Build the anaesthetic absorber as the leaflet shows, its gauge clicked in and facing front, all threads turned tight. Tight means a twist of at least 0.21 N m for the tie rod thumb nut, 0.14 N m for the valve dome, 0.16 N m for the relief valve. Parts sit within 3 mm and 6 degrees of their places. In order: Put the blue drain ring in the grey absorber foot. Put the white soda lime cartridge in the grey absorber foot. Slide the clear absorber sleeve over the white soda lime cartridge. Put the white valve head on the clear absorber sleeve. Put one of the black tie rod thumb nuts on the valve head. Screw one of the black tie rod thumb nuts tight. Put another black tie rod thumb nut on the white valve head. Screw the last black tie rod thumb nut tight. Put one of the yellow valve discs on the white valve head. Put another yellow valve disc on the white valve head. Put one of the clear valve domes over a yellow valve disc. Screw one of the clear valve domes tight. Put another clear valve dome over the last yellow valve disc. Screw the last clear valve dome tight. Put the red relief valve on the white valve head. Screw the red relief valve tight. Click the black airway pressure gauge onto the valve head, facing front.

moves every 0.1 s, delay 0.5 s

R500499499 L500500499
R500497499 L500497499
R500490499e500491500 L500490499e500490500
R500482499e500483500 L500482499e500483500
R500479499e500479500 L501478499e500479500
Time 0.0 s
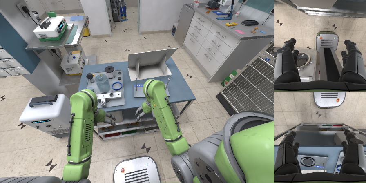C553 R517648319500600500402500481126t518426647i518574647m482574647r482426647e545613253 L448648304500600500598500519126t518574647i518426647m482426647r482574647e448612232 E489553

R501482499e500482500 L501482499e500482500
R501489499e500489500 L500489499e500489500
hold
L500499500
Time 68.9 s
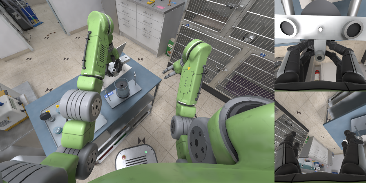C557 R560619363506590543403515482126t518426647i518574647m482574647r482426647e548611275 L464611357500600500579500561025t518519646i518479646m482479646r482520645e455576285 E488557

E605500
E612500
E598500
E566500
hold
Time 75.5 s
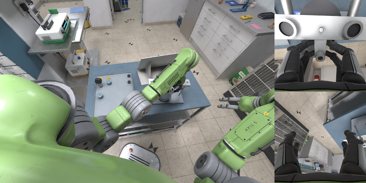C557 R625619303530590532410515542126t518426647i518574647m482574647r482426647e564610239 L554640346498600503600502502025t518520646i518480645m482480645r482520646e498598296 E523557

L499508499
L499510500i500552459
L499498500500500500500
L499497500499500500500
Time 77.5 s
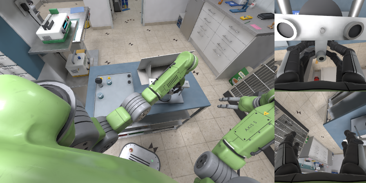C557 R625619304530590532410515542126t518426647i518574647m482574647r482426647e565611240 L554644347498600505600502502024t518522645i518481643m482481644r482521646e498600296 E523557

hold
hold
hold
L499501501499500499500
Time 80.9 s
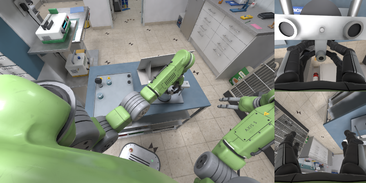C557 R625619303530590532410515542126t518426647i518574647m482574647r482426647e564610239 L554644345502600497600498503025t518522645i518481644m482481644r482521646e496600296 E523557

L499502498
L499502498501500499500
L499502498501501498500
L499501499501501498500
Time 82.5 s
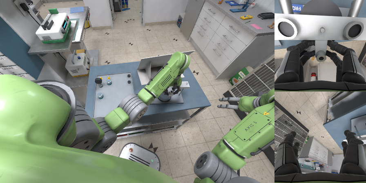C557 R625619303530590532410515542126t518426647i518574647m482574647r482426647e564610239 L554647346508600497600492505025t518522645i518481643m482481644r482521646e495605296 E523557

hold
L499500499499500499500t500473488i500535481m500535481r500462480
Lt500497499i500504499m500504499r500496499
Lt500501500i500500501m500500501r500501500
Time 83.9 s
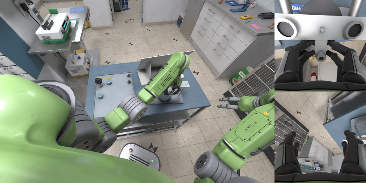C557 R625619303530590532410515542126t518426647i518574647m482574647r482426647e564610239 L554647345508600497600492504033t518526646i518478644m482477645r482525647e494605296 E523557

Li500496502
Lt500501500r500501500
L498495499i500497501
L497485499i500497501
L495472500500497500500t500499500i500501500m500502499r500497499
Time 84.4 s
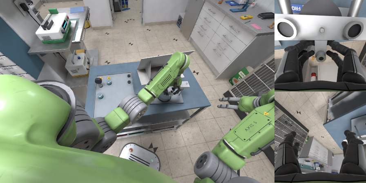C557 R625619303530590532410515542126t518426647i518574647m482574647r482426647e564610239 L554647346508600497600492504034t518526646i518476645m482475645r482527647e494605296 E523557

L489462502500492501500t500491499i500514497m500514497r500486497
L480460503499483501500t500498500i500504499m500504499r500496499
L470466505498473501500t500502501i500498501m500498501r500502501
L461478507497464502500m500493502r500506502
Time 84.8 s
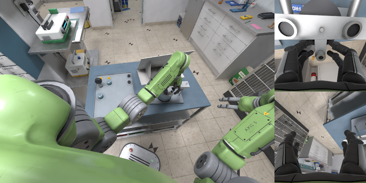C557 R625619303530590532410515542126t518426647i518574647m482574647r482426647e564610239 L554646345508600497600492504038t518527646i518473646m482473646r482529647e494604296 E523557

L456491508496459502500
Re501501501 L455501508496455502500e477497494
L457507508497454502500
L460511507497454503500
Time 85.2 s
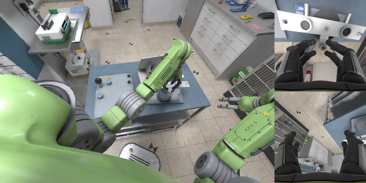C557 R625619303530590532410515542126t518426647i518574647m482574647r482426647e564610239 L548631347508600498597492522027t518523646i518480645m482480645r482521645e493597297 E523557

L464513506497455503500
L466513505497455502500
L467515506497454502500
L468515506498454502500
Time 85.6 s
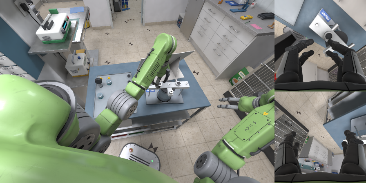C557 R625620303530590532410515542126t518426647i518574647m482574647r482426647e564611239 L531628350508600498568496574037t518527647i518474647m482474647r482526647e484595295 E523557

L469514507498455502500
L470514508498455502500
L471514509498455502500
L471514510498454502500
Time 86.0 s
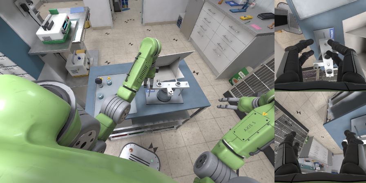C557 R625620303530590532410515542126t518426647i518574647m482574647r482426647e564612240 L516634353506600498508501600037t518527647i518474647m482474647r482526647e477600293 E523557

Re500501501 L471514511498454502500e492507503
L472514513499454502500e492504504
L473515515499455502500e493503506
L474515517499455502500e494502509
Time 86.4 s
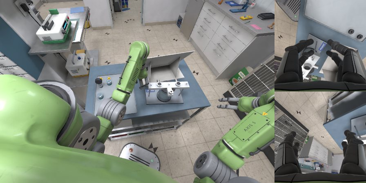C557 R625620303530590532410515542126t518426647i518574647m482574647r482426647e565612240 L504640357505600499445504583037t518527647i518474647m482474647r482526647e472605292 E523557

L476514520500454502500e495502512
L479515523500454502500
L482515527500454501500
L485514532500454501500
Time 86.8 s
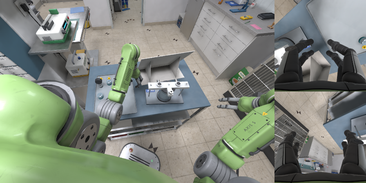C557 R625620303530590532410515542126t518426647i518574647m482574647r482426647e565612240 L492646362503600499405504531037t518527647i518474647m482474647r482526647e468609293 E523557

L488515536501454501500
L491517538501455502500
L492522538501456501500
L494526533501461501500
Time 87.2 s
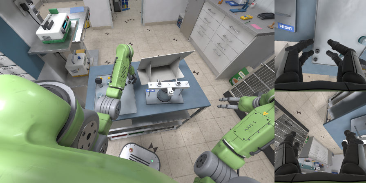C557 R625619303530590532410515542126t518426647i518574647m482574647r482426647e565611240 L482652371502600498406501466037t518527647i518474647m482474647r482526647e466610298 E523557

L496530524502468501500
L497528515502478501500
L499522506502489500500
L500513501
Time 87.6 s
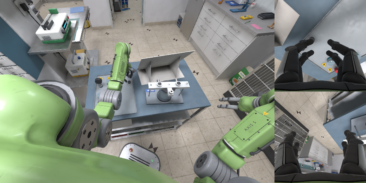C557 R625619303530590532410515542126t518426647i518574647m482574647r482426647e565611240 L478660387500600498446499416037t518527647i518474647m482474647r482526647e466614311 E523557

hold
hold
L500500499
L500500499
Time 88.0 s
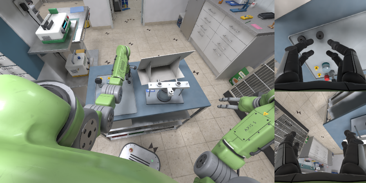C557 R625619303530590532410515542126t518426647i518574647m482574647r482426647e565611239 L476672396499600499484499401037t518527647i518474647m482474647r482526647e466615320 E523557

hold
hold
hold
hold
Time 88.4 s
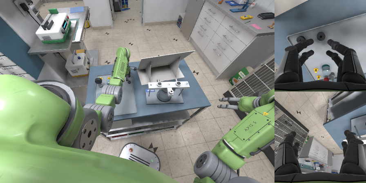C557 R625619303530590532410515542126t518426647i518574647m482574647r482426647e565611239 L476674397500600500485500401037t518527647i518474647m482474647r482526647e466616320 E523557

hold
L500506497500498500500
L501514496500496500500
L501517496500496500500
L501514498500497500500
L500511498500498500500
L500509498
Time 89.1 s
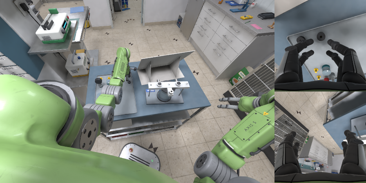C557 R625619303530590532410515542126t518426647i518574647m482574647r482426647e565611239 L476674397500600500485500401037t518527647i518474647m482474647r482526647e466616320 E523557

L500506499
L500504499
hold
hold
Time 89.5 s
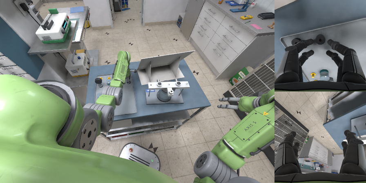C557 R625619303530590532410515542126t518426647i518574647m482574647r482426647e565611239 L476681396500600499491499400037t518527647i518474647m482474647r482526647e466618319 E523557

L499499499
Lt500495500i500505500m500505500r500495500
hold
L500499499t500495500i500505500m500505500r500495500
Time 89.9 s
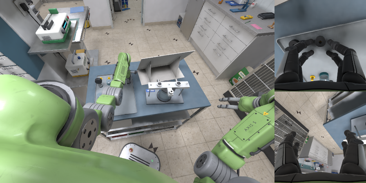C557 R625619303530590532410515542126t518426647i518574647m482574647r482426647e565611239 L476684396500600500491500400037t518527647i518474647m482474647r482526647e466619319 E523557

Lt500495500i500505500m500505500r500495500
Lt500495498i500506498m500506498r500493498
Lt500489496i500515495m500515495r500485495
Lt500484494i500524490m500521491r500478491
Lt500484493i500525489m500519491r500481491
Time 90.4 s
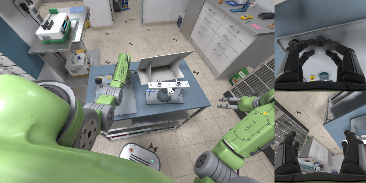C557 R625619303530590532410515542126t518426647i518574647m482574647r482426647e565611239 L476684396500600500491500400030t518523647i518477647m482477647r482523647e466619319 E523557

Lt500482493i500526489m500513494r500487494
Lt500484494i500523491m500508497r500492497
Lt500485495i500522492m500507498r500493498
Lt500486495i500520492m500505498r500495498
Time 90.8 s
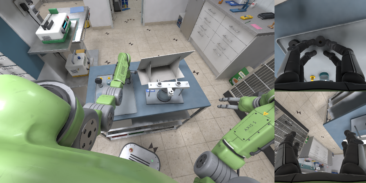C557 R625619303530590532410515542126t518426647i518574647m482574647r482426647e565611239 L476684396500600500491500400024t518520646i518480646m482485645r482515645e466619319 E523557

Lt500488496i500518494m500503499r500497499
Lt500491497i500514495m500499500r500501500
Lt500493498i500511497m500497502r500503501
L501499499t500494499i500509498m500495503r500505502
Lt500495498i500507498m500494502r500506502
Lt500496498i500506498m500495501r500506502
L500499498t500496499i500505499m500496501
Li500507498m500498501r500502501
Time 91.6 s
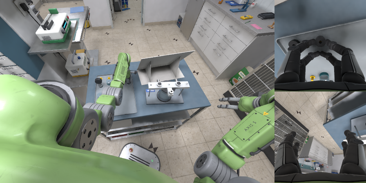C557 R625619303530590532410515542126t518426647i518574647m482574647r482426647e565611239 L476684396500600500491500400023t518519647i518481646m482493642r482507643e466619319 E523557

L500497498t500492497i500512496m500504498r500495498
L504488495t500488495i500518493m500511495r500489495
L509477491500501500500t500490496i500515495m500508497r500492497
L517467483500502500500t500491497i500513495m500503499r500498499
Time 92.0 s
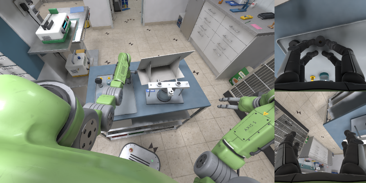C557 R625619303530590532410515542126t518426647i518574647m482574647r482426647e565611239 L477684396500600500491500400024t518520647i518480647m482487645r482513645e466619319 E523557

L523460477500504500500t500492498i500513496m500499501r500501501
L527458473499505500500t500493498i500512496m500498501r500502501
L530457471499506500500i500510497m500497501r500503501
L531458471499506500500t500494498i500508497m500496501r500504501
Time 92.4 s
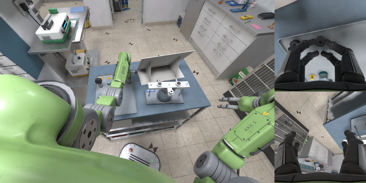C557 R625619303530590532410515542126t518426647i518574647m482574647r482426647e565611239 L478681394500600500491500400023t518519646i518480647m482492642r482507642e466619318 E523557

L532459471499507500500t500495499i500507498m500495502r500505502
L532460470499507500500t500496499i500506498r500504502
L531461470499506500500t500493498i500510497m500500501r500499500
L530463472499505500500i500509497m500501499r500498499
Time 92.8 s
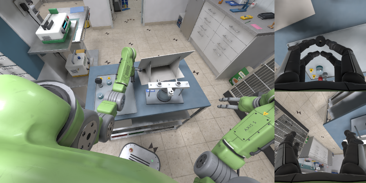C557 R625619303530590532410515542126t518426647i518574647m482574647r482426647e565611239 L487665385500600500485500401023t518520647i518481647m482492643r482508643e469620313 E523557

L527468474499504500500t500494498i500508498m500501500r500499500
L522475477499503500500t500495498i500507498m500498500r500502500
L517483482499502500500t500496498i500506498m500497501r500503501
L512492487t500497499i500505499m500497501r500504501
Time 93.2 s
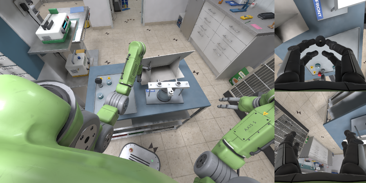C557 R625619303530590532410515542126t518426647i518574647m482574647r482426647e565611239 L501648373500600501476501403024t518520647i518480647m482487645r482513645e474614306 E523557

L508498491t500495499i500508498m500501500r500500501
Lt500491498i500513496m500506498r500494498
L501500498t500486495i500519493m500513495r500487495
Lt500489496i500516494m500508497r500492496
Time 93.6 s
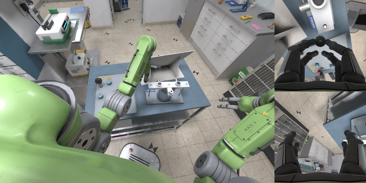C557 R625619303530590532410515542126t518426647i518574647m482574647r482426647e564611240 L511636364500600500470500404024t518520647i518480647m482487645r482512644e478602300 E523557

Lt500492497i500512496m500501500r500499500
Lt500495498i500509497m500494502r500505502
Lt500496499i500507498m500493503r500506503
Lt500496499i500506498m500493502r500506502
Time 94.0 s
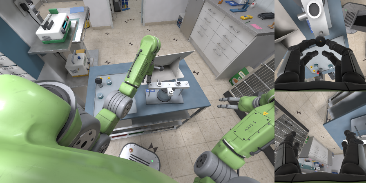C557 R625619303530590532410515542126t518426647i518574647m482574647r482426647e565611240 L514635361500600500470500405023t518519647i518480647m482489644r482511644e479600298 E523557

Lt500496499i500505498r500505501
Lt500496499i500504499m500497501
Lt500497499r500503501
L501500498t500494498i500508498m500502500r500498500
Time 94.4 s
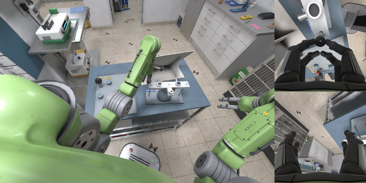C557 R625619303530590532410515542126t518426647i518574647m482574647r482426647e565611240 L515635361500600500470500405024t518520647i518480647m482490644r482509644e479600298 E523557

L503500497t500493498i500510497m500504499r500496499
L504500497e501499500
L504501497t500494498i500509497m500502499r500498499e501498500
L504502497t500495498i500507498m500499500r500501500e501499500
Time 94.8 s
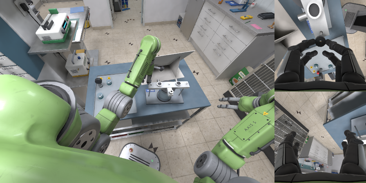C557 R625619303530590532410515542126t518426647i518574647m482574647r482426647e565611240 L515635361500600500470500405025t518520647i518480647m482485646r482515645e479600298 E523557

L503503497t500496499m500498501r500502501e501501500
L502503498i500506499m500497501r500503501e500501500
L501504499t500496499i500505499m500497501r500503501e500501500
L501504499t500496499e500501500
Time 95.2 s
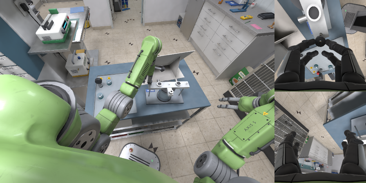C557 R625620303530590532410515542126t518426647i518574647m482574647r482426647e564612240 L516636360500600500470500405024t518520647i518480647m482488645r482512645e479600298 E523557

Re500501501 L500504499t500497499m500498500e499500499
L499503499i500505498e499501500
Re501501501 L499503499r500501500e499500499
L499504499t500496499i500506498m500501500r500499500
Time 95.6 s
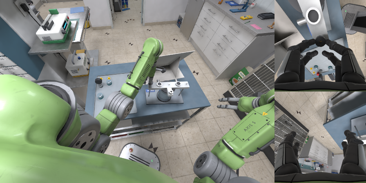C557 R625620303530590532410515542126t518426647i518574647m482574647r482426647e564612240 L518637359500600500470500405024t518520647i518480647m482486646r482514645e480601297 E523557

L499503499t500493498i500509497m500504499r500496499
L499503499t500491497i500512496m500507498r500493498
L499502499t500492497i500511496m500505498r500495498
Lt500494498i500508498m500501500r500499500
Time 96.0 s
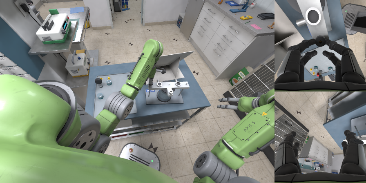C557 R625620303530590532410515542126t518426647i518574647m482574647r482426647e564612240 L518639359500600500470500405025t518520647i518480647m482484646r482515646e480601297 E523557

Li500507498m500498501r500503501
Lt500495499i500506499m500496502r500504502
Lt500496499i500505499r500504501
Lm500497501
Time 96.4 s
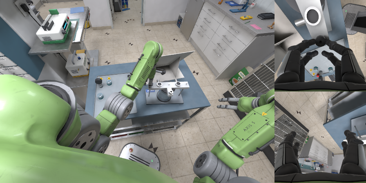C557 R625620303530590532410515542126t518426647i518574647m482574647r482426647e565612240 L518641359500600500470500405023t518520647i518481647m482488645r482511644e479601297 E523557

Lt500496499i500505499r500502500
Li500504499m500498500r500502500
Lt500497499
Li500503499
Lt500499500i500501500m500501500r500499500
Lt500501500i500499500m500501500r500499500
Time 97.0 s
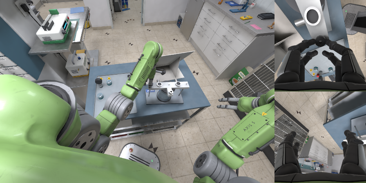C557 R625620303530590532410515542126t518426647i518574647m482574647r482426647e565612240 L518641359500600500470500405024t518520647i518480647m482485646r482515646e479602297 E523557

Li500499500m500499500r500501500
Lt500502500i500498500m500498500r500502500
L499500499t500502500i500497500m500497500r500503500
Lt500505500i500495500m500493500r500506500
Li500495500m500491501r500508501
Lr500508501
Lt500501499i500499499
Lm500498500
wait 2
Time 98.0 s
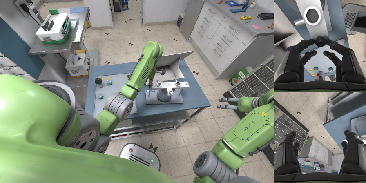C557 R625620303530590532410515542126t518426647i518574647m482574647r482426647e565612240 L518642359500600500470500405032t518524647i518476647m482481646r482518646e479602297 E523557

L502499498
L505499497
L508499497
L508499496
L507499497
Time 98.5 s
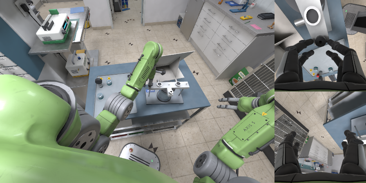C557 R625620303530590532410515542126t518426647i518574647m482574647r482426647e565612240 L518641359500600500470500405037t518527646i518474646m482474647r482526646e479602297 E523557

L505499498500499499500t500498500i500502500m500503500r500498500
Re501501501 L502499498500485499500t500495500i500504500m500505500r500495500e501500501
L500499498500468500500i500504500m500505500
L499499499500458500500t500495500i500504500m500504500r500495500
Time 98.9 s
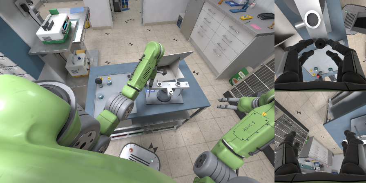C557 R625620303530590532410515542126t518426647i518574647m482574647r482426647e565612240 L520641359500600500470500405037t518527646i518474646m482474647r482526646e480602297 E523557

L499499500500459500500t500499500i500501500r500499500
L499500499500473500500t500496499i500506499m500507498r500494498
L499499499500489500500t501500500i500499500m500501500r500499500
Lt500497499i500504499m500505499r500495499
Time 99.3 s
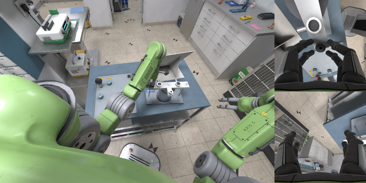C557 R625620303530590532410515542126t518426647i518574647m482574647r482426647e565612240 L522641358500600500478500402034t518525646i518475646m482476647r482524646e481602297 E523557

Lt500500501i500500501m500500501r500501501
Lt500494501i500506501m500504501r500497501
Lt500494501i500509501m500504501r500497501
Li500505500m500505500r500496500
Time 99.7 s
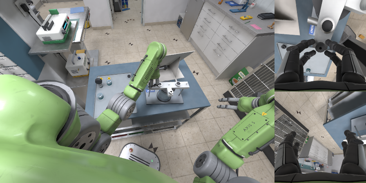C557 R625620303530590532410515542126t518426647i518574647m482574647r482426647e565612240 L523641358500600500530499405026t518521646i518479646m482481646r482520646e482605298 E523557

Lt500495500i500505500m500504500r500495500
Lt500497499i500504499m500504499r500496499
Lt500495498i500507498m500507498r500494498
Lm500505498
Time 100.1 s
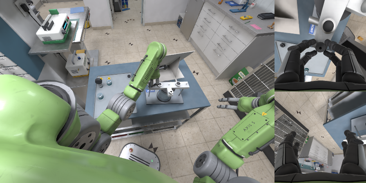C557 R625620303530590532410515542126t518426647i518574647m482574647r482426647e565612240 L522641358500600499532499405021t519518647i518481647m482484647r482518646e482605298 E523557

Lm500504498
Lm500503499
hold
hold
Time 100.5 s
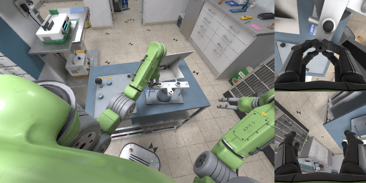C557 R625620303530590532410515542126t518426647i518574647m482574647r482426647e565612240 L522641358500600499532499405008t519511647i518488647m482489647r482513647e482605298 E523557

L499499499500523500500i500505498
L499499499500545500500
L499499499501556500500
L499499499501557499500
L499499499500557500500t500498500m500502499r500497499
L498499499500557500500i500504499m500503499
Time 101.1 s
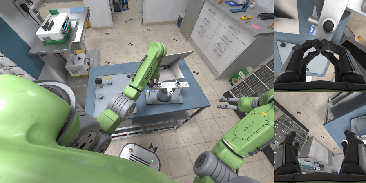C557 R625620303530590532410515542126t518426647i518574647m482574647r482426647e565612240 L522641358500600499529499404005t519510646i518489647m482491646r482511646e482605298 E523557

L499499499500557500500r500497499
L499499499500556500500m500502500
L498499499500556500500t499500500i500503499m500500499r500498500e500498500
L498499499500557500500t499501500i500502499r500499500
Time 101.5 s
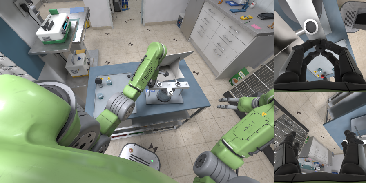C557 R625620303530590532410515542126t518426647i518574647m482574647r482426647e565612240 L522641358500600500451500413002t519508645i518491646m482493646r482510645e481602296 E523557

L499499499500557500500i500501499m500499500e500499501
L499499499500557500500e501500501
L499499499500557499500e501501501
L498499499500557500500r500500501e500499501
